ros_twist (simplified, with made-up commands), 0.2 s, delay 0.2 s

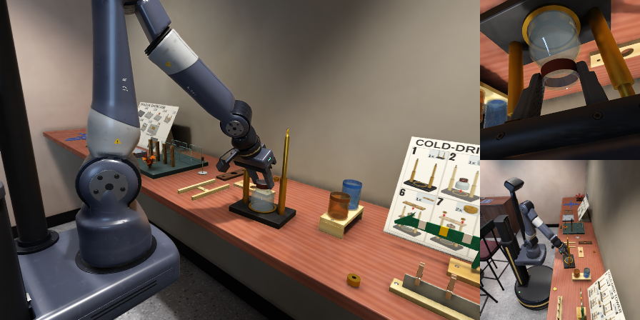R 430 -117 101, 55 0 -84, -1 100 0, 43. Base. Camera -145 -534 360, 72 64 -27, 67 -74 4

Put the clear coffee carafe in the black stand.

twist: {linear: {x: 0.000, y: 0.000, z: 0.000}, angular: {x: 0.00, y: 0.00, z: 0.00}}
gripper: {position: 0.056}
cmd_vel: {linear: {x: 0.000, y: 0.000}, angular: {z: 0.00}}
